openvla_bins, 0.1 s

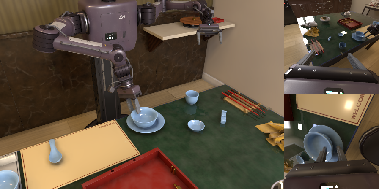R -33 76 1106, 28 92 28, -70 0 71, 33. L 386 -300 1332, -4 88 -47, -100 0 8, 110. Base. Camera 695, 0 -85 -53

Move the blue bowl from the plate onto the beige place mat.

129 130 129 128 128 128 77 128 128 128 128 128 128 255 128 128 128
